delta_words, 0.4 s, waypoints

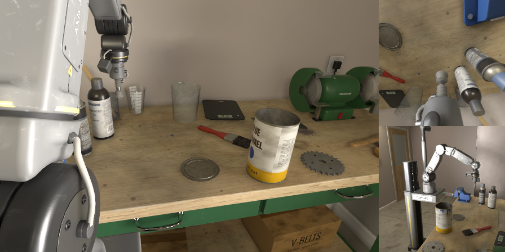R -187 249 667, 0 100 0, -97 0 -23, 40. Base. Camera 1357, 2 45 89, 100 -4 0

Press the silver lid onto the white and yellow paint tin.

R right 148 down 65 near 27 tipaway 0
